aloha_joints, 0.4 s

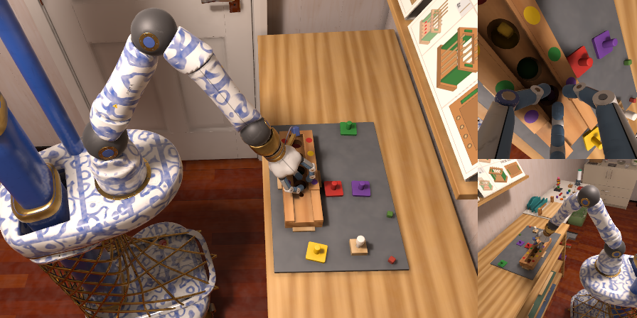R joints 1 27 -25 122 -101 -13 163, 533 -180 62, 47 -14 -87, 15 -96 24, 21, tips 0 -20 146, 14 8 145, -17 10 146. Torso joints 534. Base. Camera 203 -817 1093, 14 59 -79, 95 -31 -6
[0.013, 0.476, -0.435, 2.129, -1.771, -0.227, 2.841, 0.15, 0.000, -0.020, 0.146, 0.014, 0.008, 0.145, -0.017, 0.010, 0.146, 0.534, 0.000, 0.000, 0.000]

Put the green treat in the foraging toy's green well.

[-0.024, 0.465, -0.482, 2.111, -1.834, -0.238, 2.930, 0.25, 0.000, -0.027, 0.146, 0.023, 0.013, 0.146, -0.023, 0.013, 0.146, 0.534, 0.000, 0.000, 0.000]
